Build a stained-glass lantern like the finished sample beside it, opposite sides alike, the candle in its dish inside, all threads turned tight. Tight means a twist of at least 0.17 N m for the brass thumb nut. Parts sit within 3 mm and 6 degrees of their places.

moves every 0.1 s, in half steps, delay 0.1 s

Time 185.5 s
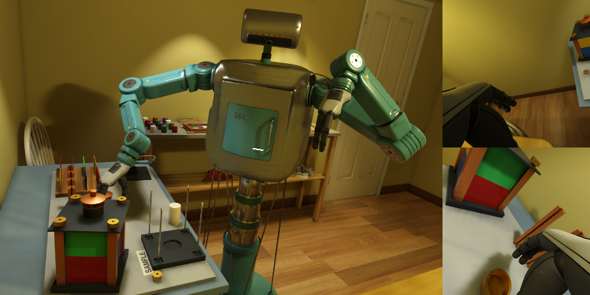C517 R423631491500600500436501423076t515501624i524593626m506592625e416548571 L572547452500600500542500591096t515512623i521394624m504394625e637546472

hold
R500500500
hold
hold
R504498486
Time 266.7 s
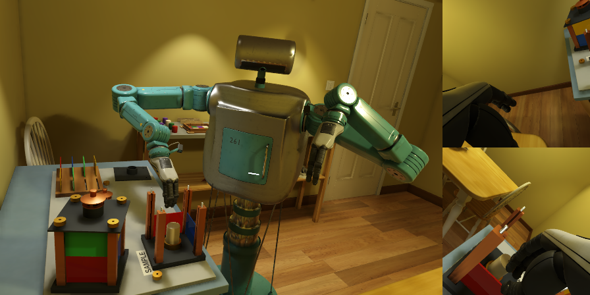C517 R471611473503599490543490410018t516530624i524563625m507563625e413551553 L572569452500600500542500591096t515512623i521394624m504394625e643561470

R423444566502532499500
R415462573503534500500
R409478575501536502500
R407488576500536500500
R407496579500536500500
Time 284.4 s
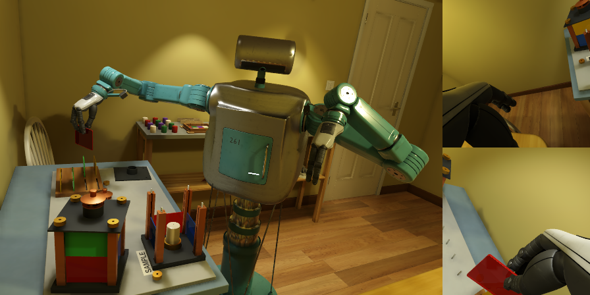C517 R386580528495600494439492421000t515540625i525552626m506554625e423553619 L572569452500600500542500591096t515512623i521394624m504394625e643561470

R599484416500468497500
R599486416500468497500
R596488415499470498500
R596492415499468498500
R596492415500468500500
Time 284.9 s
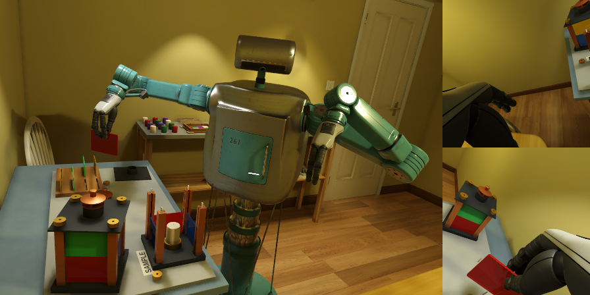C517 R413576506497600493464492407000t515540625i525552626m506554625e415546605 L572569452500600500542500591096t515512623i521394624m504394625e643561470

R599494416500468500500e479466411 Le500500500
R599494416499468498500
R596494415497468500500
R596496415499468498500
R596496415500468500500
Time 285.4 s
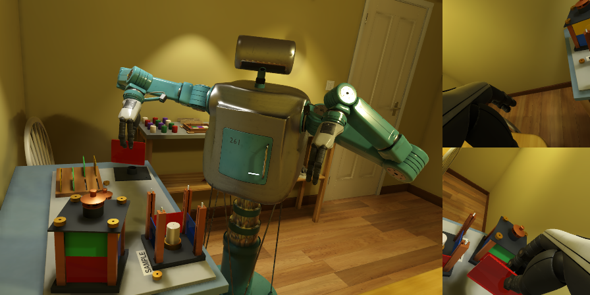C517 R439574484499600492493492401000t515540625i525552626m506554625e410538580 L572569452500600500542500591096t515512623i521394624m504394625e643561470

R598498414500470500500e515476389
R599500416499470498500e525476392
R597500417499468498500e534482394
R596504415497468500500e541492396
R596506415497468500500
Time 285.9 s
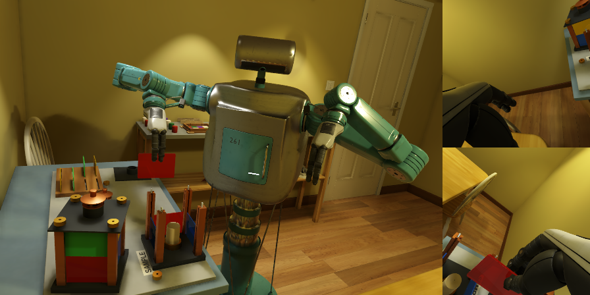C517 R466574461502600493522493403000t514540625i525552626m506554625e416531550 L572569452500600500542500591096t515512623i521394624m504394625e643561470

R590514421499470498500
R579524432500474500500
R550534456498484501500
R520538481497494500500
R503526495
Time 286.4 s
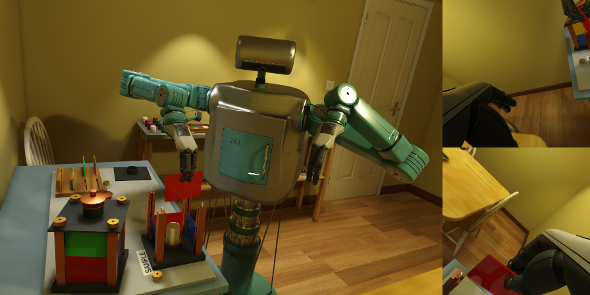C517 R486580445503600493543493410000t514540625i525552626m506554625e429534527 L573569452500600500542500591096t515512623i521394624m504394625e643561470

hold
hold
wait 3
R498498501
hold
hold
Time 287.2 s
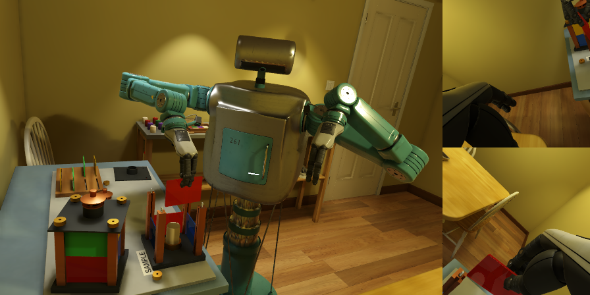C517 R486583444504600493543492410000t514540625i525552626m506554625e429536527 L572569452500600500542500591096t515512623i521394624m504394625e643561470

hold
R498504501500508500500e500490503
R498508504500516500500
R501510504500514500500
R501510502500508500500
R500512500
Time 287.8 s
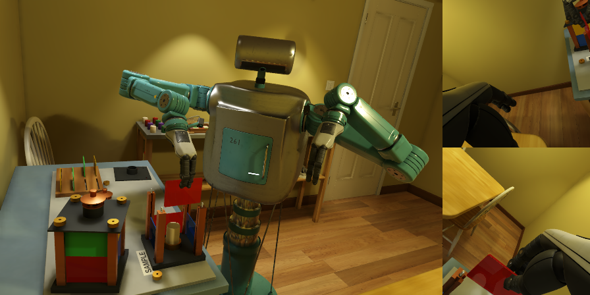C517 R486584445503600492536492407000t514540625i525552626m506554625e429535527 L572569452500600500542500591096t515512623i521394624m504394625e643561470

R500512500
R500514500
R500514500
R500512500
R500510500
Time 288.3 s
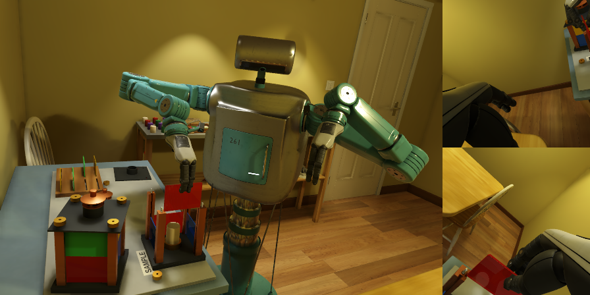C517 R486587445503600492534492406000t514540625i525552626m506554625e429537527 L572569452500600500542500591096t515512623i521394624m504394625e644561470

R500508500
hold
hold
hold
R501520502501500502500
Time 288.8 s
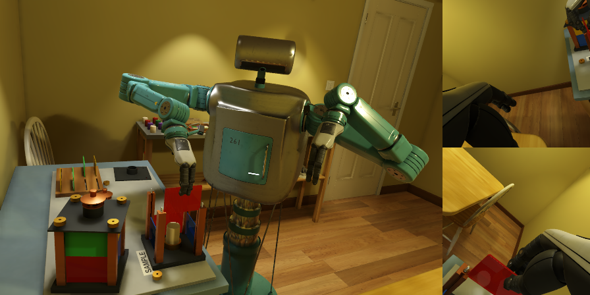C517 R486589445503600492534492406000t514540625i525552626m506554625e429538527 L572569452500600500542500591096t515512623i521394624m504394625e643561470

R501542502503502500500
R502564499
R500576497e505534491
R500584500
R500586500
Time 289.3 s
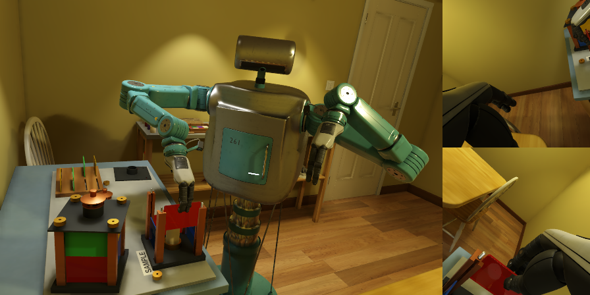C517 R486604445503600494534493406000t514540625i525552626m506554625e429544525 L572569452500600500542500591096t515512623i521394624m504394625e643561470

R498582501
R498570501
R501550502
R501534502
R500524500
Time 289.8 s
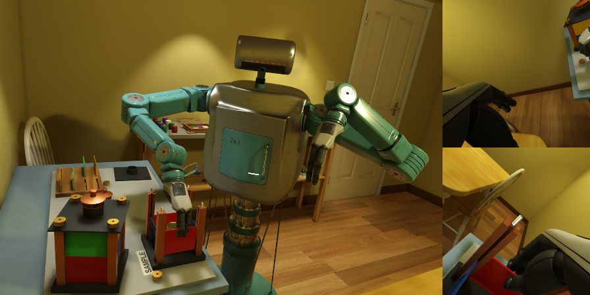C517 R486622445503600494534493406000t514540625i525552626m506554625e431555524 L572569452500600500542500591096t515512623i521394624m504394625e643561470

R500520500
Re503498497
hold
hold
hold
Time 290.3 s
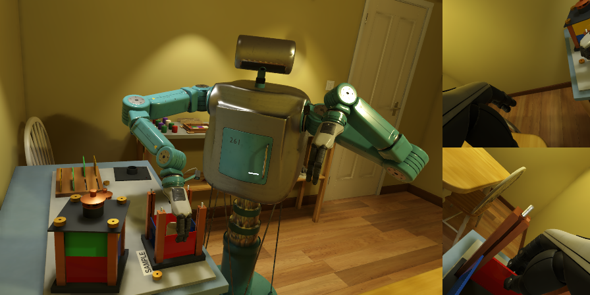C517 R486625445503600493534493406000t514540625i525552626m506554625e432557524 L572569452500600500542500591096t515512623i521394624m504394625e644561471

Rt502515495i497492497m500493497
Rt501505498i499497499m500498499
Rt500499500i500501500m500501500
R500496500t500499500
R500478500t500499500i500502500m500502500
R498452501t500498500i500502500m500502500
R494424505500502500500t500495500i500507500m500506500
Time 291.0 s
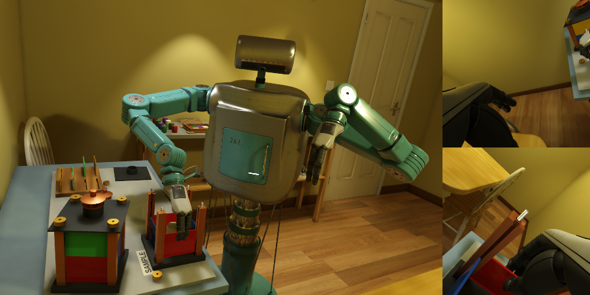C517 R486622445503600493534493406002t514538625i525554626m506556626e431556524 L572569452500600500542500591096t515512623i521394624m504394625e644561471

R486402511500504500500t501490499i500513500m500510500
R469398525500512500500t501489500i500513500m500511500e471438531
R449404542501518502500i499508500m500507500
R431424557501524502500t500496500
R418442567500530500500
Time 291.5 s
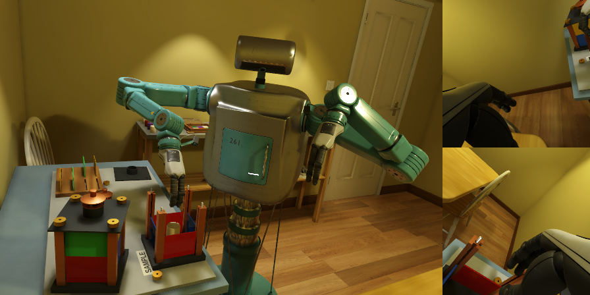C517 R477597452501600493524493403027t515526625i524568626m506568626e424542532 L572569452500600500542500591096t515512623i521394624m504394625e643561470

R410464574500534500500
R407480576502534499500e461488597
R406494578502534499500
R404502579500534500500
R404510579501534502500
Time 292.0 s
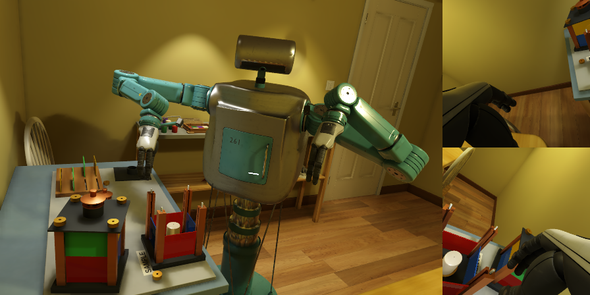C517 R453590472500600492493492401027t515526625i524568626m506568626e413538557 L572569452500600500542500591096t515512623i521394624m504394625e644561471

R406512578501534502500
R406518578501534502500
R406522578500536500500
R407524576502534499500
R408524574503534500500
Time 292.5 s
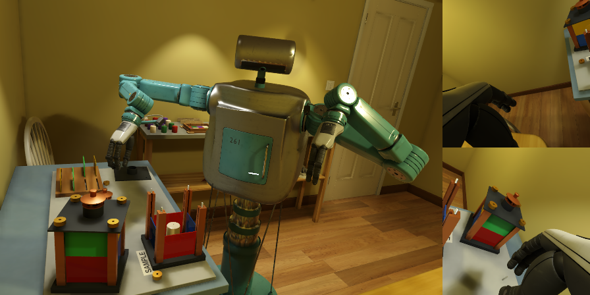C517 R427595492497600492462492408027t515526625i524568626m506568626e410544584 L572569452500600500542500591096t515512623i521394624m504394625e644561471

R406526575501534502500
R407526576500534500500
R407528576500534500500
R407528576501534502500e526512556
R409530575501534502500e525514549 Le495504497
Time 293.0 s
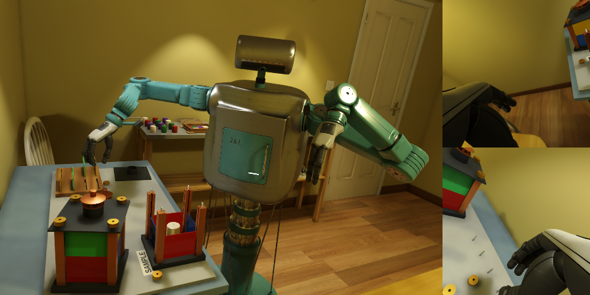C517 R402602513495600494435493424027t515526625i524568626m506568626e415548606 L572569452500600500542500591096t515512623i521394624m504394625e644561471

R409532575501534502500e523512541
R408534574498532501500e520506533
R412540573500532500500e515502524
R418544567501530502500e510502512
R431546557501526502500e505502503
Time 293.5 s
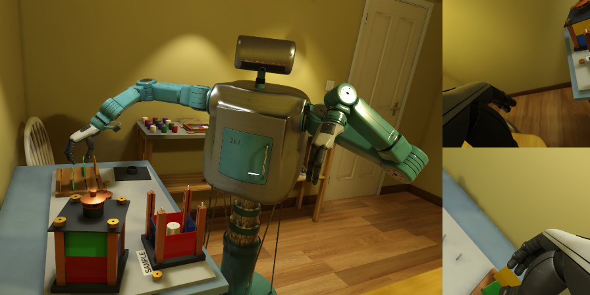C517 R377611532494600496415493447027t515526625i524568626m506568626e421550616 L572569452500600500542500591096t515512623i521394624m504394625e643561470

R454544538500518500500e499502496
R478540518e498502491
R494524505501502502500
hold
R500502500
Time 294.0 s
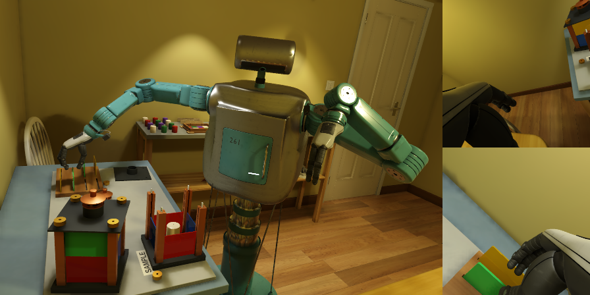C517 R368621539493600497410492457027t515526625i524568626m506568626e420551616 L572569452500600500542500591096t515512623i521394624m504394625e643561470

hold
R500504500t500504500i500495500m500497500
R500520500498500501500t500507500i500493500m500494500
R499536498i500492499
R499538498t500505500i500492499m500494500
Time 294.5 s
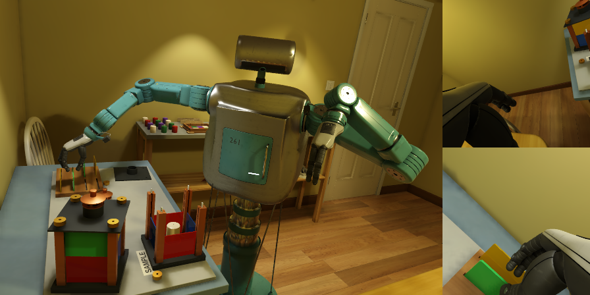C517 R368624539492600497410492457018t515530625i524563626m506564626e420551615 L572569452500600500542500591096t515512623i521394624m504394625e643561470

R500532500t500505500i500493500m500494500
R500518500t500505500i500495500m500494500
Rt500505500i500494500m500494500
Rt500505500i500495500m500494500
Rt500505500m500494500
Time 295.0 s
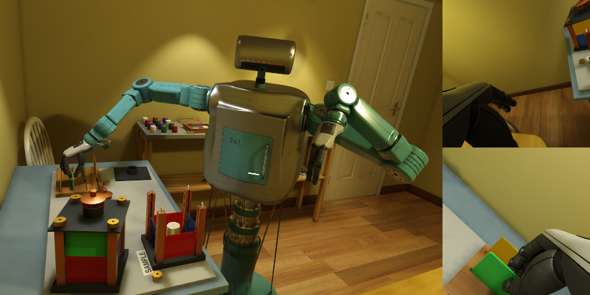C517 R368629539492600497410492457002t515537625i524554626m506555626e418551612 L572569452500600500542500591096t515512623i521394624m504394625e643561470

Rt500504498i499497498m500498498
Rt501511496i498494497m499497497
Rt502518493i498491496m499494496
R500500500t502518492i498491496m499493496
R500496500t502518493i497490496
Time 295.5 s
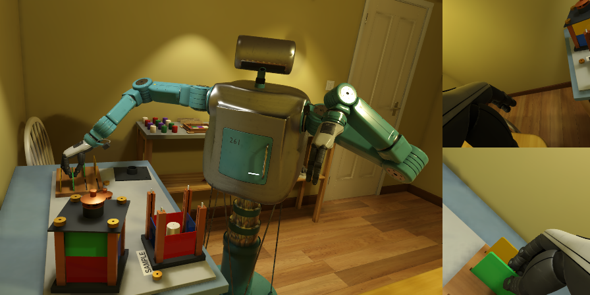C517 R368629539492600497410492457000t515540624i524552626m506553625e419551612 L572569452500600500542500591096t515512623i521394624m504394625e643561470

R500476500
R503450497
R517424486498494501500i498489496
R534410472500486500500
R559416452500478500500
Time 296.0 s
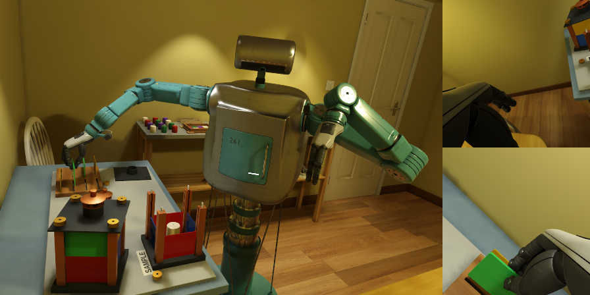C517 R371617537492600496411491454000t515540624i524552626m506553625e420550616 L572569452500600500542500591096t515512623i521394624m504394625e643561470

R577430436500470500500e498500494
R588444427500466500500e489500483
R590452423499464498500e483498473
R591458422500464497500
R594460422502464499500
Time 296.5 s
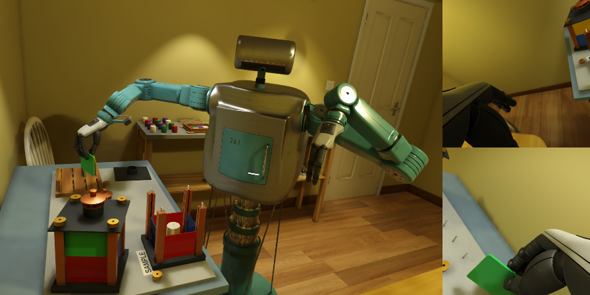C517 R392600520494600494428491431000t515539624i525551626m506553625e419550614 L572569452500600500542500591096t515512623i521394624m504394625e643561470

R596464421500462500500
R596466421499462498500
R596468421499464498500
R596468421500464500500e475480419
R596470421500462500500e480472413
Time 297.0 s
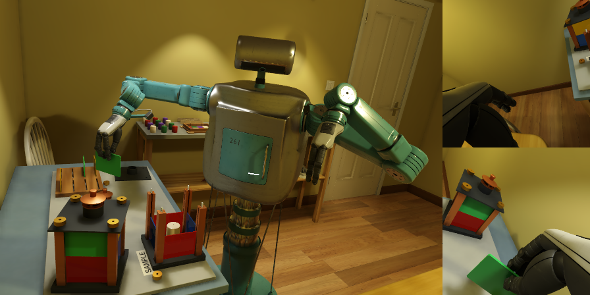C517 R419591499496600492456492411000t515539624i525551626m506553625e412546598 L572569452500600500542500591096t515512623i521394624m504394625e643561470

R594470420499462498500
R594472420499462498500
R596474421500462500500
R596474421500462500500e508472400
R597474420499462498500e518472397
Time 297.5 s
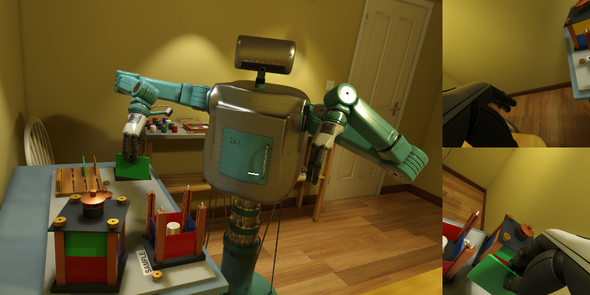C517 R445583478499600492490492401000t515539624i525551626m506553625e410539572 L572569452500600500542500591096t515512623i521394624m504394625e643561470

R597476420499462498500e525476399
R597478420499464498500e532482401
R596480418497464500500e541486402
R596484418497462500500
R591496425500464500500t503518493i496489495m500493497
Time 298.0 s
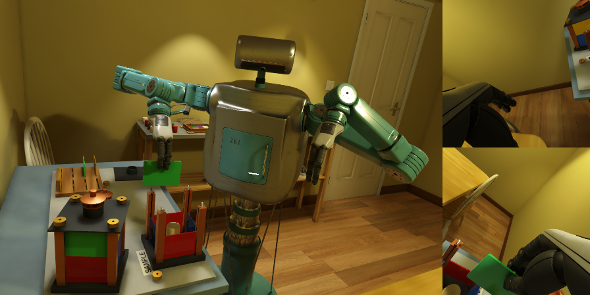C517 R471577456502600492524491403000t515539624i525551626m506553625e418533544 L572569452500600500542500591096t515512623i521394624m504394625e643561470

R580508434500468500500
R551524458499480498500
R522534482497492500500
R502524496
R500508500
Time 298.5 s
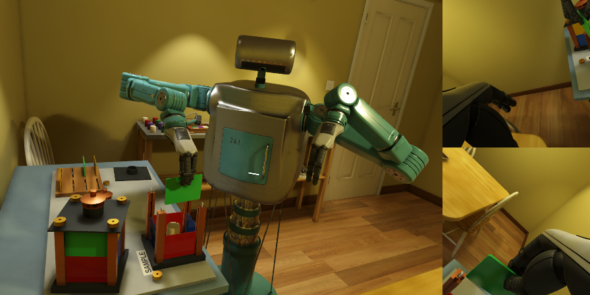C517 R486582444504600492543492410000t515539624i523551625m506553625e429537527 L572569452500600500542500591096t515512623i521394624m504394625e643561470

hold
hold
R500504500500508500500e500490503
R501508502500516500500
R503510503500516500500
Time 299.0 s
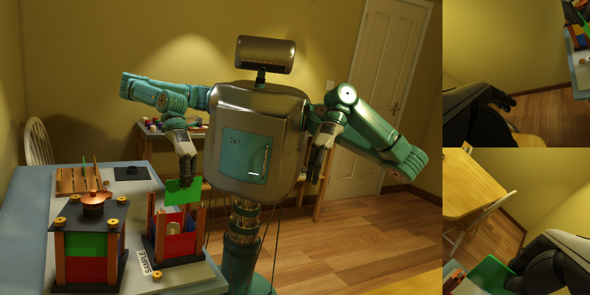C517 R486583444503600492539491408000t515539624i523551625m506553625e429536527 L572569452500600500542500591096t515512623i521394624m504394625e643561470

R501510502500510500500
R500512500
R500514500
R500514500
R500514500
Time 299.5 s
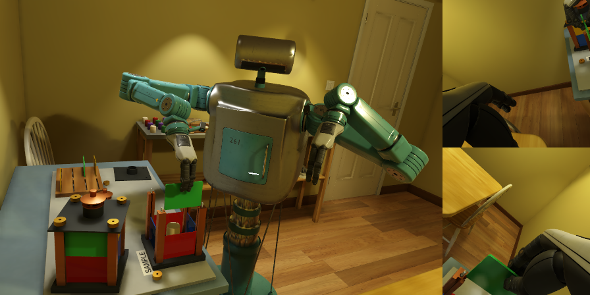C517 R486587445503600492533491406000t515539624i523551625m506553625e429537527 L572569452500600500542500591096t515512623i521394624m504394625e643561470

R500514500
R500512500
hold
R500502500
hold
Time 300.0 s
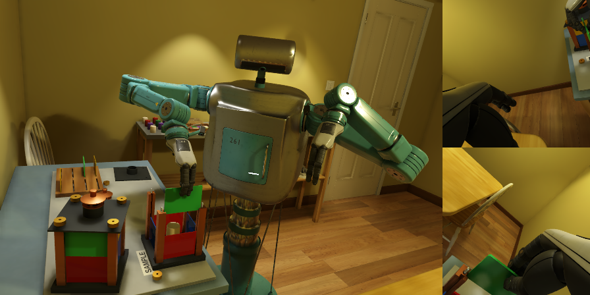C517 R486589445503600492533491406000t515539624i523551625m506553625e429538526 L572569452500600500542500591096t515512623i521394624m504394625e643561470

hold
R498520501
R500542503498500501500
R498558501
R500560500e500528497
R500548500e502522496
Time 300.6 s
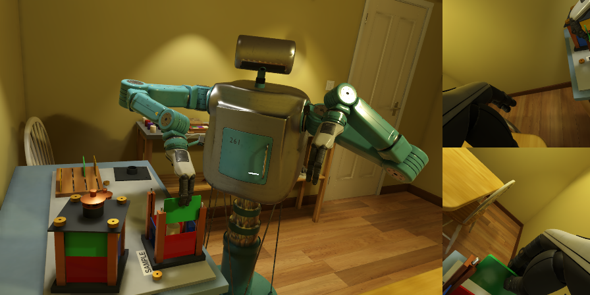C517 R486599445502600491533491406000t515539624i523551625m506553625e429543526 L572569452500600500542500591096t515512623i521394624m504394625e643561470

R501534502e500516500
R500524500e502512499
R500518500
R500512500
hold
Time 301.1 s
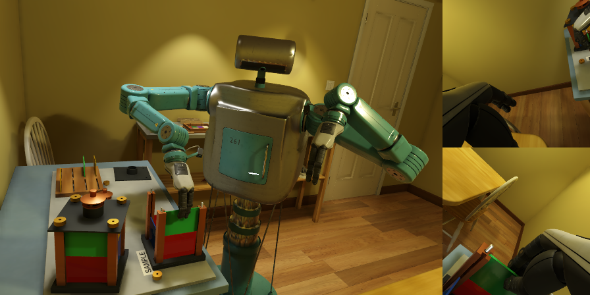C517 R486607445502600491533491406000t515539624i523551625m506553625e429547526 L572569452500600500542500591096t515512623i521394624m504394625e643561470

hold
Rt503514495i498492497m500495498
R500500500t501505498i499497499m500498499
Rt500499500i500501500m500501500
R500496500t500499500i500501500
R500478500t500499500i500502500m500502500
R494454502499502498500t500498500i500502500m500502500
R472440520500510500500t500495500i500507500m500506500
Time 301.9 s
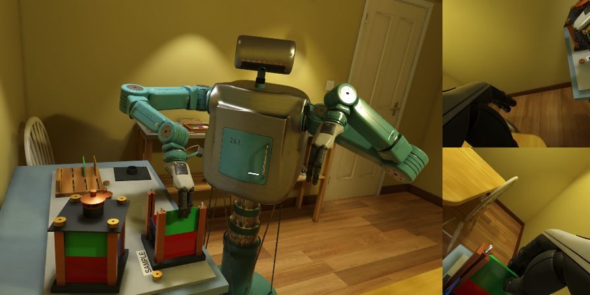C517 R486605445502600491533491406002t514537624i524553626m507555625e429546526 L572569452500600500542500591096t515512623i521394624m504394625e643561470

R445438540500520500500t501489500i500514500m500511500
R419456559500526500500m500511500e450470575
R404478569500532500500m500507500
R398496574502534499500
R398502574502534499500t500499500
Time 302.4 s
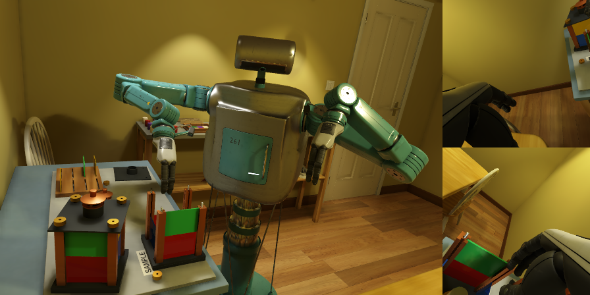C517 R470592456501599490515490402025t515527624i524567626m507567625e419540541 L572569452500600500542500591096t515512623i521394624m504394625e643561470

R398508574503534500500
R398512574501534502500e476506597
R398514574501534502500e483508599
R399514573502534499500e491510596
R399518573502534499500
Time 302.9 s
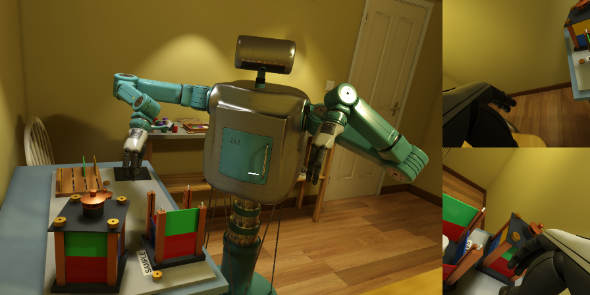C517 R442594476498600490483490402027t515526624i524568626m507568625e410542568 L572569452500600500542500591096t515512623i521394624m504394625e643561470

R399518573501534502500
R399518573501534502500
R399520573500534500500
R398522571502534499500
R398522571503534500500
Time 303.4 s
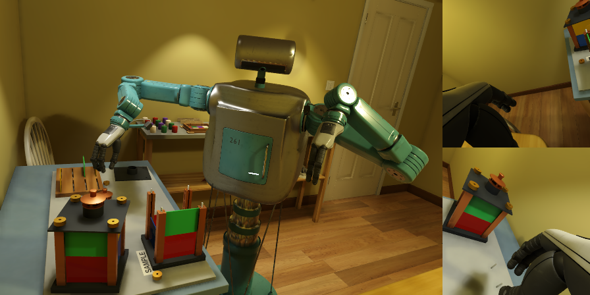C517 R414599495496600492453491412027t515526624i524568626m507568625e411546592 L572569452500600500542500591096t515512623i521394624m504394625e643561470

R399522573501534502500
R399522573500534500500
R399524573500534500500
R401526571500534500500
R402530570501532502500e512506521
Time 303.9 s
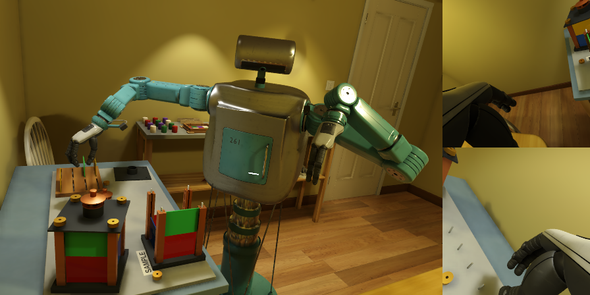C517 R387606515494600494428492431027t515526624i524568626m507568625e416548607 L572569452500600500542500591096t515512623i521394624m504394625e643561470

R402534570501532502500e507508512
R408538565500530500500e503508503 Le501496502
R422542556500526500500
R450542536500518503500
R474542519501510502500
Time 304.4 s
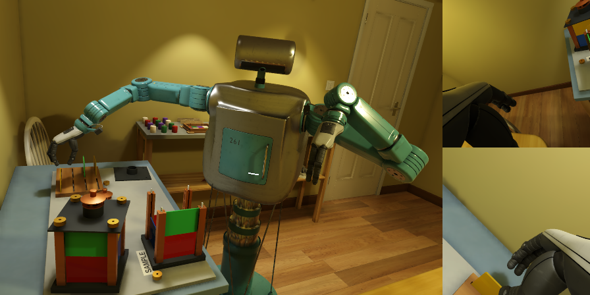C517 R362615532493600496412492454027t515526624i524568626m507568625e417549609 L572568452500600500542500591096t515512623i521394624m504394625e643561470

R491526505
hold
hold
hold
hold
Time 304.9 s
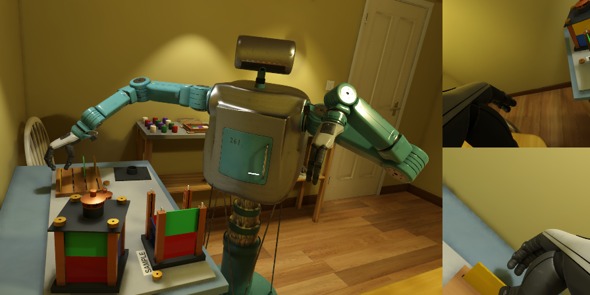C517 R358621534493600497410492457027t515526624i524568626m507568625e416549608 L572569452500600500542500591096t515512623i521394624m504394625e643561470

hold
R499520498t500505500i500494500m500495500
R499538498
R499540498t500505500i500494500m500495500
R500532500t500504500i500493500m500495500
R500518500t500504500i500494500m500495500
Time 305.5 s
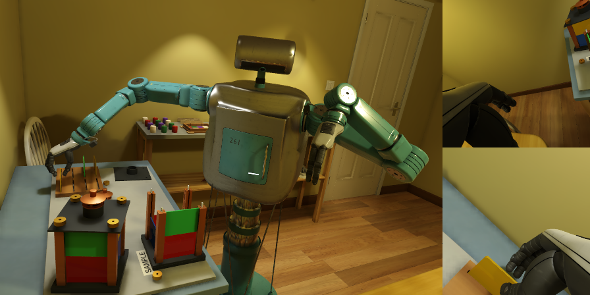C517 R358628534493600497410492457016t515531624i524561626m507563625e415550605 L572569452500600500542500591096t515512623i521394624m504394625e643561470

Rt500504500i500493499m500495500
Rt500504500i500493499m500495500
Rt500504500i500494500m500495500
Rt500504500m500495500
Ri500498500m500495500
